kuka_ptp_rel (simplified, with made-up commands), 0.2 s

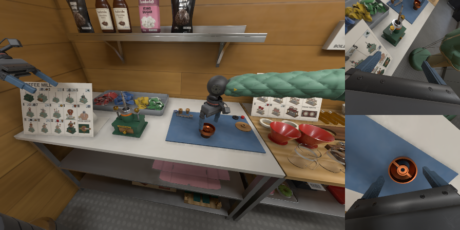R joints 107 37 -105 118 -80 80 33, 652 -63 95, 0 0 -100, -71 71 0, 104. L joints 91 105 -67 109 138 -93 -47, 470 635 311, 19 -67 -72, -89 -42 15, 110. Torso joints 480. Camera 144 24 487, 80 18 -58, 22 -98 0

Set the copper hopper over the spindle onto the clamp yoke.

R: PTP_REL {A1 -0.19, A2 -0.07, A3 -0.08, A4 -0.06, A5 -0.21, A6 -0.13, A7 0.03}
